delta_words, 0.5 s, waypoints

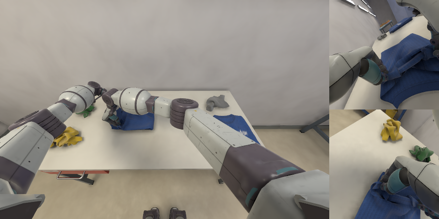R -356 684 471, 31 95 -1, -95 31 -1, 0, tips 20 48 153, 31 63 155, 7 62 153. L -356 681 661, 27 96 5, -95 27 -14, 0, tips 21 -45 154, 30 -64 155, 4 -62 154. Base. Head 0 48. Camera 1543, 0 74 67, 100 0 0

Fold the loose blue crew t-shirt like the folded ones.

R left 4 down 12 away 1t506535483i497475488m500490495 L left 3 down 12 away 2t505462483i499526488m503511494 B500500500
